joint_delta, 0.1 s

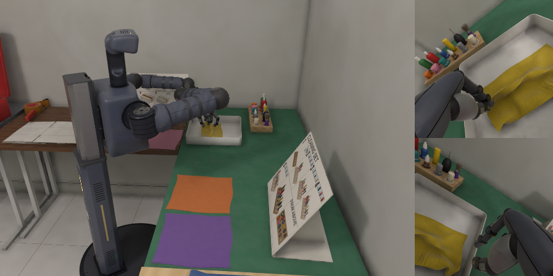R joints 97 2 -102 103 -124 104 -44, 503 44 120, 21 3 -98, 82 -55 16, 29, tips 12 16 124, 22 42 123, 4 78 125, -10 43 57, -22 42 51. L joints 73 56 -78 94 79 -50 8, 599 237 68, -2 -6 -100, -86 51 -2, 0, tips 14 -46 124, 25 -47 125, 7 -55 127, -10 -43 56, -22 -41 51. Torso joints 606. Base. Camera -289 -1351 842, 44 78 -45, 87 -49 -1

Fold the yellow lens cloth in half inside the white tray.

R502502502504502502500499t500499500i501501500m499500500r500500499l500500500 L497475495468485501499501t503484494i496508497m499512494r500500500l501500500
